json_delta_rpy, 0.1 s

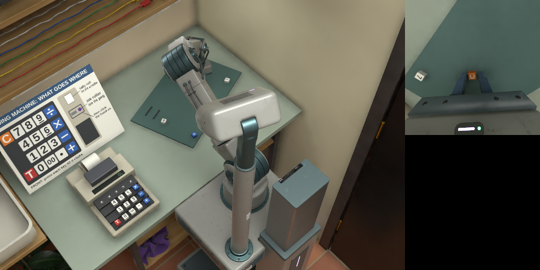R 561 -210 28, 0 0 -100, 33 95 0, 28. Base. Camera -530 623 1674, 45 -35 -82, -65 -76 -3

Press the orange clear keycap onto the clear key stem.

{"arm": {"position": {"x": 0.0, "y": -0.3, "z": -0.4}, "grip": 0.07}}
